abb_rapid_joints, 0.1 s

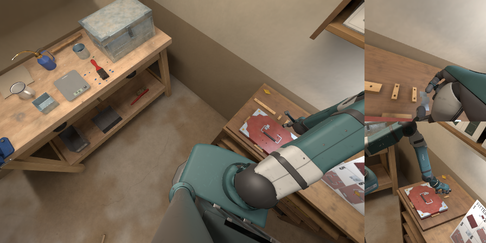R joints 32 57 110 -27 19, 534 -267 78, 15 13 -98, 68 -73 1, 20, tips 17 22 107, 17 70 108, 7 44 67. Torso joints 821. Camera -9 196 907, 33 15 -93, 41 -91 0
MoveAbsJ [32.1,57.4,110.3,-26.6,19.0], vmax, fine, tool0;
g_MoveTo 19.9;
Set_thumb [16.6,21.9,106.6];
Set_index [17.3,69.7,108.3];
Set_middle [6.5,44.0,66.6];
Set_torso [821.4];

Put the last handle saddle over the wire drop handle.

MoveAbsJ [33.7,54.1,119.2,-28.7,17.5], vmax, fine, tool0;
g_MoveTo 16.6;
Set_thumb [16.5,23.4,105.7];
Set_index [17.9,65.5,106.8];
Set_middle [6.5,44.0,67.1];
